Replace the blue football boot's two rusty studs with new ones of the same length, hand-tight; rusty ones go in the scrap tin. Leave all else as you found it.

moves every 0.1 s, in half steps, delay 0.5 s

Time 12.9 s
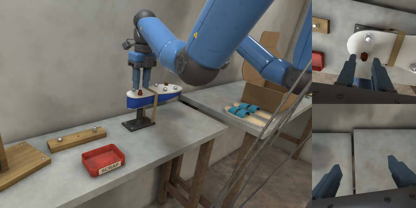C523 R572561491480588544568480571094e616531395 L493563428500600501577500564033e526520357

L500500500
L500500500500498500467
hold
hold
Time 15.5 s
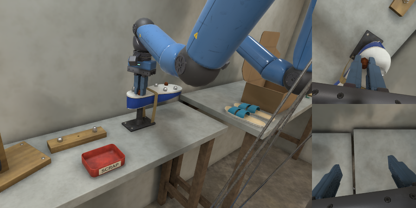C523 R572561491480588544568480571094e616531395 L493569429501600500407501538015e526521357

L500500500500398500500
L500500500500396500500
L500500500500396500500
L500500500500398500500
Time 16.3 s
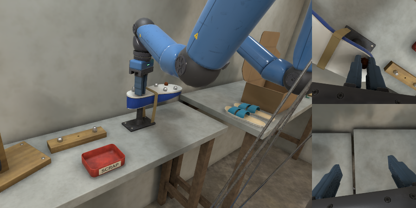C523 R572561491480588544568480571094e616531395 L493569429500600501463501407015e526521357

L500500500500398500500
L500500500500396500500
L501500501500396500500
L501500501500398500500
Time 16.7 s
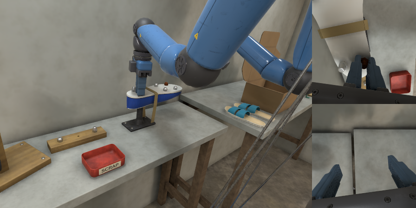C523 R572561491480588544568480571094e616531395 L493569429500600500540501409015e527521357

L501500501500406500511
L500500500500440500500
hold
hold
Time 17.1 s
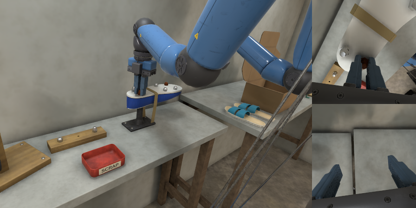C523 R572561491480588544568480571094e616531395 L493568429500600500593500464015e527521357

L500500500500500500500
hold
L500498500500508500500
L500498500500544500500
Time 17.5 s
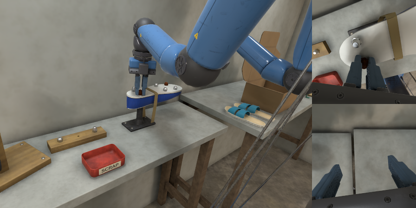C523 R572561491480588544568480571094e616531395 L493568429499600500598501519019e527521357

L500500500500584500500
L501500499500602500500
L501500499500604500500
L500500500500604500500
L500500500500606500500
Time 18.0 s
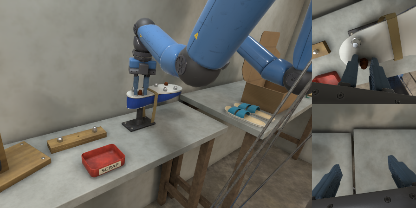C523 R572561491480588544568480571094e616531395 L493569429499600500599501517026e527521357

L500498500500606500500
L500500500500604500500
L500500500500604500500
L500500500500606500500
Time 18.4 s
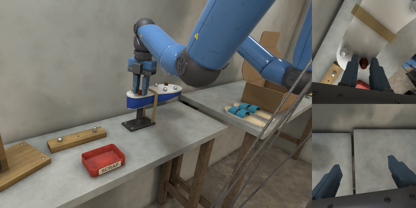C523 R572561491480588544568480571094e616531395 L493568429499600500590501457026e527521357

L501500499500604500500
L501500499500604500500
L500498500499604501500
L500498500499606501500
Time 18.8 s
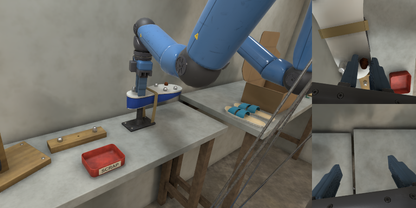C523 R572561491480588544568480571094e616531395 L493568429500600501522501402026e527521357

L500500500500606500500
L500500500500604500500
L500500500500604500500
L500500500500606500500
